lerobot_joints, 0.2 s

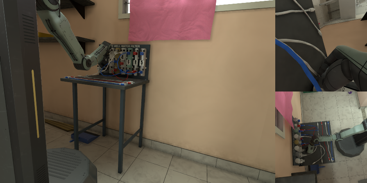R joints 5 36 86 26 -85 -95, 802 12 803, 61 -24 -76, 17 97 -17, 0, tips 22 42 148, 24 65 150, 8 52 88, -13 48 78. Torso joints 449. Base. Camera -565 -647 887, 95 23 -20, 24 -97 5
{"j1.pos": 5.1, "j2.pos": 36.5, "j3.pos": 85.9, "j4.pos": 26.4, "j5.pos": -85.3, "j6.pos": -95.4, "grip.pos": 0, "thumb_x.pos": 21.6, "thumb_y.pos": 42.2, "thumb_z.pos": 148.3, "index_x.pos": 23.7, "index_y.pos": 65.3, "index_z.pos": 149.7, "middle_x.pos": 7.9, "middle_y.pos": 52.0, "middle_z.pos": 87.9, "ring_x.pos": -13.5, "ring_y.pos": 48.4, "ring_z.pos": 78.1, "t1.pos": 449.3, "forward.pos": 0.0, "left.pos": 0.0, "turn_left.pos": 0.0}

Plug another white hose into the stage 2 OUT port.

{"j1.pos": 5.2, "j2.pos": 37.8, "j3.pos": 83.2, "j4.pos": 26.4, "j5.pos": -83.7, "j6.pos": -96.1, "grip.pos": 0, "thumb_x.pos": 22.6, "thumb_y.pos": 71.2, "thumb_z.pos": 136.3, "index_x.pos": 26.7, "index_y.pos": 38.3, "index_z.pos": 136.7, "middle_x.pos": 7.9, "middle_y.pos": 52.0, "middle_z.pos": 83.9, "ring_x.pos": -13.5, "ring_y.pos": 48.3, "ring_z.pos": 75.2, "t1.pos": 449.3, "forward.pos": 0.0, "left.pos": 0.0, "turn_left.pos": 0.0}
